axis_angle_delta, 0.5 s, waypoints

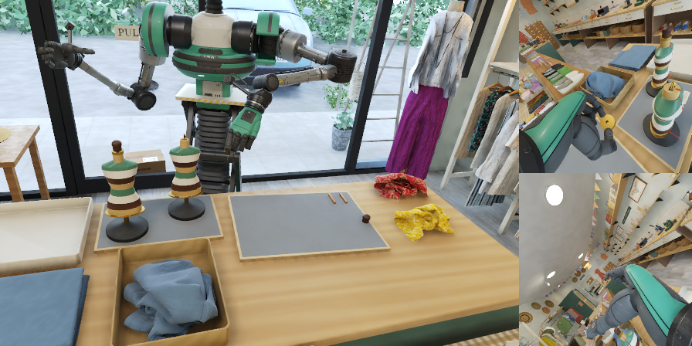R 383 -350 477, 54 83 17, 80 -56 22, 96, tips 15 -12 123, 21 106 124, 4 106 125, -13 107 122, -28 104 102. L 496 134 249, -4 -25 -97, -98 19 -1, 13, tips 18 -26 107, 17 -64 109, 6 -45 63, -10 -42 56, -22 -42 51. Base. Camera 1429 239 697, -88 -2 -48, -6 100 7

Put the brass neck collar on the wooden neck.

right position: 0.0 0.0 0.0
left position: -1.9 -9.1 3.7; rotation: -0.79 0.54 -0.29 0.2; gripper: 0.0; thumb: -0.1 -0.3 -0.3; index: 0.1 0.7 -0.3; middle: 0.0 0.0 0.0; ring: 0.0 0.0 0.0; little: 0.0 0.0 0.1
base: 0.0 0.0 0.0
